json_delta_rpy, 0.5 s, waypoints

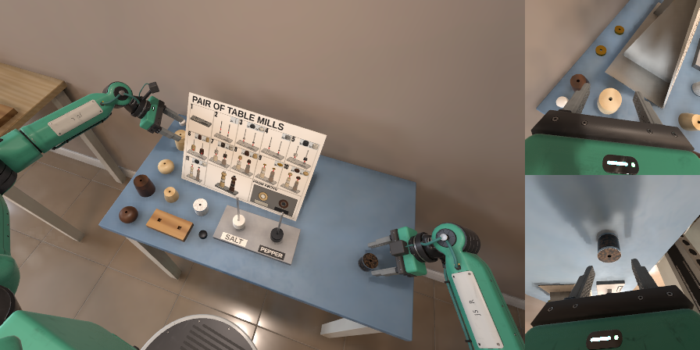R 581 -323 72, -19 47 -86, -92 -38 0, 66. L 696 420 94, 36 -61 -71, -86 -51 0, 78. Base. Camera 242 -109 806, 50 21 -84, 45 -89 4

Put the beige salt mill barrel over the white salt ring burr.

{"right": {"position": {"x": 0.9, "y": 0.2, "z": 0.3}, "rotation": {"roll": -0.1, "pitch": 0.0, "yaw": 0.0}}, "left": {"position": {"x": -0.4, "y": 0.0, "z": -54.9}}}
